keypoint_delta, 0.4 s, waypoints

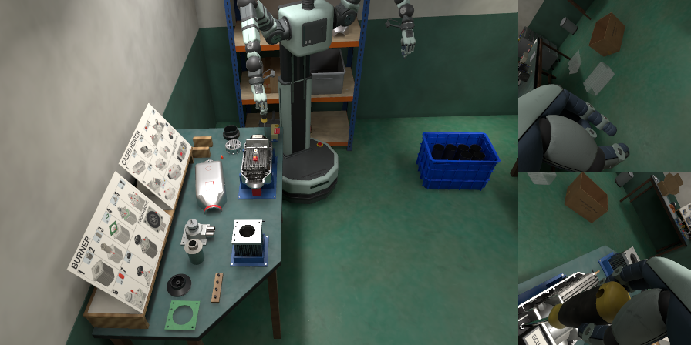R -54 952 1426, -5 100 -1, 20 0 -98, 22, tips 11 20 104, 20 58 106, 5 52 104, -8 36 47. L 658 909 1780, 1 100 1, -8 -1 100, 5, tips 13 -26 104, 13 -52 106, 5 -36 63, -9 -34 56. Base. Camera 2060, -5 68 73, 100 7 0

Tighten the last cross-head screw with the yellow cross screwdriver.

R498502500533501491479501534t504521494i497483494m500496499r500500500 L501501499500499506501499497t500501501i500500500m500500500r500500500 B500500500
